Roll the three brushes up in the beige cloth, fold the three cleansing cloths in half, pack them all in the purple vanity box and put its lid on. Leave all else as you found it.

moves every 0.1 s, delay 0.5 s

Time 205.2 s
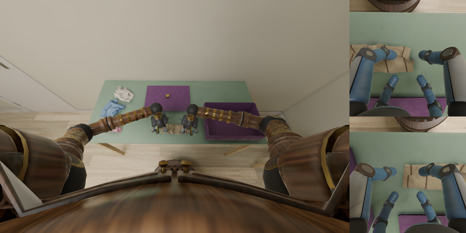C563 R529730344500600500430501571077t500452679i548500678m500548679r452500679e621634305 L470730347500600499429499429077t500548679i548500679m500452679r452500679e380641298 E500562

hold
R501501500t500502500i498500500m500497500r502500500 L499501500t500499500i499500500r501500500
R502503501t500505499i493500498m500492498r507500498 L498503501t500498500i498500500m500502500r502500500
R504506503t500501500i499500500m500499500r501500500 L498506501t500496499i495500499m500505499r506500498
R505507504t500505499i493500498m500493498r507500498 L498508502t500497500i498500500m500502500r502500500
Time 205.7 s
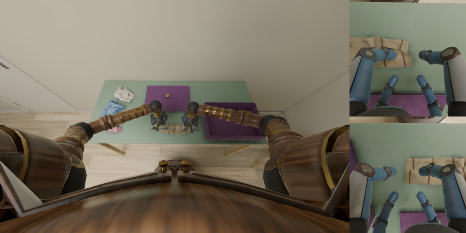C563 R530730348500600500430500571078t500451679i549500679m500548679r452500679e621633305 L469730351500600499429499429077t500549679i549500679m500452679r452500679e380641299 E500562

R505508504t500500501i501500501m500501501r499500501 L497509502t500497499i497500499m500503499r504500499
R505509504t500502500i497500500m500497500r503500500 L497509502t500494498i493500498m500507498r508500498e502499503
R504509503t500507498i491500498m500490498r510500498 L498509502t500499500i499500500m500501500r501500500
R503509502t500501500i500501500m500499500r500501500 L498508501t500497499i495500499m500505499r505500499
R501508501i502500501m500503501r497500501 L499507500t500502501i502500501m500497501r496500501
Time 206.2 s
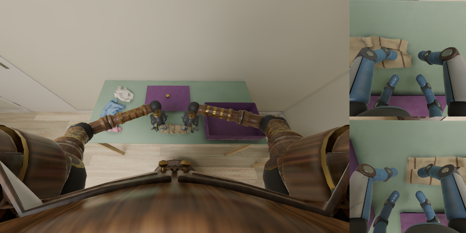C563 R531732349500600500430500571070t500454678i545500678m500544678r456500678e621633305 L468732351500600499429499430072t500546679i546500678m500455678r455500678e381641299 E500562

R500506499i505500502 L500506499i502500501m500498501
R500506499 L500506499
R500506499 L500506499
R500506499 L500506499
R500505499 L500505499
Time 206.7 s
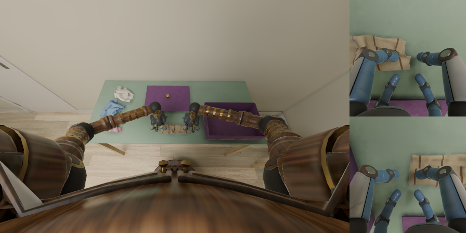C563 R533737351500600500430501571060t500459678i540500677m500538677r461500677e621634305 L467737353500600499429499429063t500542678i541500678m500459678r460500678e381641299 E500562

R500503499 L500503499
R500502499 L500502499
hold
hold
hold
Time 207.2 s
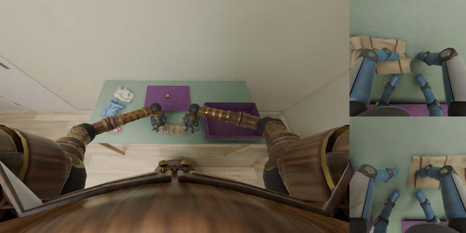C563 R533741351500600500430500571067t500457679i543500679m500543679r457500678e619636304 L467741353500600499429499429067t500543678i544500679m500457679r457500678e382643298 E500562

R499499498t500501500i499500500m500499500r501500500 L500499499i499500500m500501500
Rt500505499i492500498m500492498r507500498e498498504 L501499499t500496499i493500498m500506498r506500498
R498500499t500504500i496500500m500497500r504500500 L502500499t500499500i498500500m500501500r501500500
R498500499t500504499i494500498m500494498r506500498 L502500499t500496501i496500501m500504501r503500501
Rt500500501i501500501m500501501r499500501 L502500499t500497501i498500501r502500501
R498499499t500503501i497500501m500497501r502500501 L502499498t500496501i496500501m500504501r503500501
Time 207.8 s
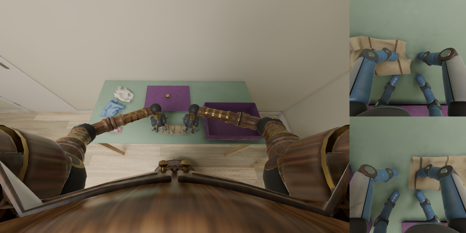C563 R533742351500600500430500571067t500457679i543500679m500543679r457500678e619636304 L467742353500600499429499430067t500543678i544500679m500457679r457500678e383643298 E500562

R498500499 L502500498t500496500i496500500m500504500r505500500
R498500498t500505500i496500501m500496501r503500501 L502500499t500496499i495500499m500506498r504500499
Rt500504500i497500500m500496500r504500500 L502500499t500490496i486500494m500515494r514500495
R498500499t500505498i494500498m500494498r506500498 L502500499t500495500i496500500m500505500r504500500
R498500499t500502500i498500500m500497500r502500500 Lt500498501
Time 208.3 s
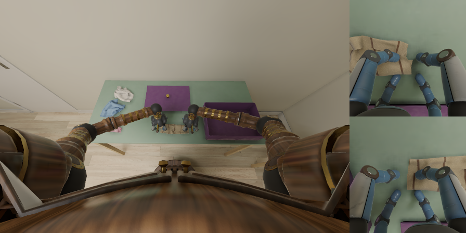C563 R533742351500600500430500571057t500461678i537500677m500537677r462500677e619636305 L468742353500600499429499429059t500539679i539500679m500460679r460500679e383643298 E500562

R498500499t500504500i496500500m500496500r504500500 L502499499t500499502i501500503m500499503r499500503
R498500499 L502499499t500499500i500499500m500500501r500501500
R498500499t500504500i497501501m500495500r504500500 L502500499t500491496i488500495m500513494r513500495
R498500499t500503500i497501501r504500500 L502500499t500484492i478500489m500523488r523500488
R498500498t500503499i496501499m500495498r505500498 L502500499t500482491i474500486m500527485r527500486
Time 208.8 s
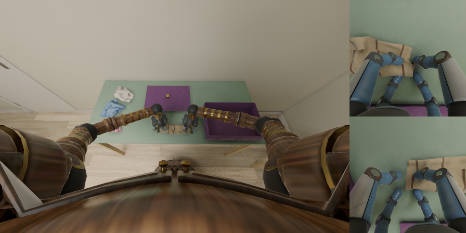C563 R531742351500600500430500571047t500467679i533500678m500533679r466500678e618636305 L469742353500600499429499429038t500530677i528500676m500472676r470500676e384644299 E500562

Rt500510496i487501494m500486493r514500494 L502500499i482500490m500518490r518500490
R498500499t500502501i498501501m500498501r503500501 Lt500494497m500511494r511499495
Rt500503499i494500498m500495498r505500498 Lt500494497i488498494m500511494
Rt500497502i505500503m500506503r495500503 Lm500511494
Rt500498501m500503502r498500502 Lt500494498i489498495m500511495r510499495
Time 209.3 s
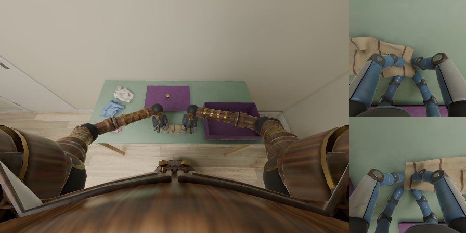C563 R530742351500600500430500571036t500472679i528499678m500528679r470500679e617637305 L470742353500600499429499429021t500522675i520500674m500481674r479500674e385644299 E500562

R500500499 Lt500495498i490498495m500509495r509499495
Lt500496499i492498496m500508496r507499497
Ri502500502 Lt500498500i495498498m500505498r505499499
Ri503500502 Lt500500501i498498500m500502500r502499500
R499501499t500505500i497500501m500495500r505500500 L501500499t500494497i489499494m500511494r510499494
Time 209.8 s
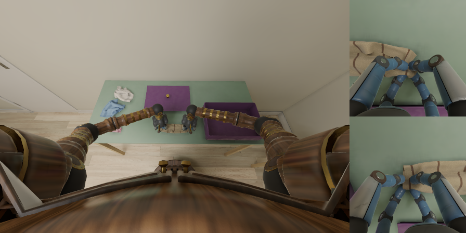C563 R530742351500600500430500571024t500477677i521500677m500521676r478500676e617637305 L470743352500600499429499429007t500515672i513502671m500488671r487501671e385644299 E500562

R498502499i497500501 L503501499t500490494i484499490m500516490r515499490
R497503498t500505500i496500501m500495500r505500500 L504502499t500489494i483499490m500517490r516499490
R497503499t500505500i496501501m501495500r505500500 L504501499
R497503499t500505500i497501501m501495500r505500500
Rt500505500i497501501m501495500r505501500 L501500499
Rt500505500i496501501m501495500r505501500 Li483498489r517499490
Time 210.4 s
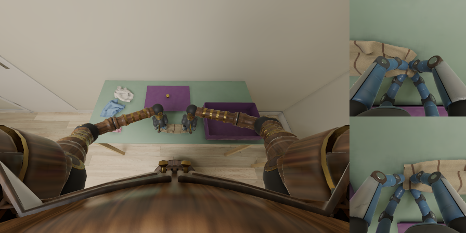C563 R529742351500600500430500571025t500478679i522500678m499522679r477500679e617637305 L471743353500600499429499429007t500514674i513502673m500488673r486501673e385644299 E500562

Rt500505500i496501501m501495500r505501500
Rt500505500i501502501m501494500r506500500 Lt500489494
R501504499t500506499i501502500m501493499r507500499 Lm501517489
Rt500503498i498502499m501496498r505500498 Lt500489493
Rt500512493i484501492m500484491r516500491 Lt500489493
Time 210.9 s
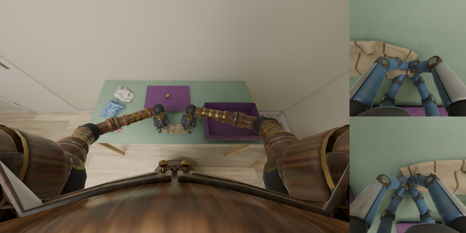C563 R528742351500600500430500571011t500485679i515498678m499515679r485500679e616638306 L472743353500600499429499429006t500514674i513502673m499488673r486501673e387645300 E500562

Rt500520488i473501485m500473483r527501483
Rt500524485i468501479m500467477r533501477
hold
R501503499 L500499500
R501502499 L500497500
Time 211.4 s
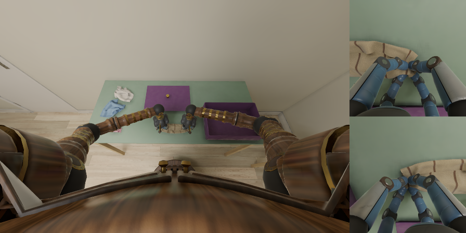C563 R528742351500600500430500571007t500487680i514499679m500513681r487499681e616637306 L472743353500600499429500429006t500514675i513501673m500488673r487501673e387645300 E500562

R501500499 L500495499
R501497499 L500494499r517499489
R501494499 L500493499
R501492500 L499492499
R501492500 L499492499
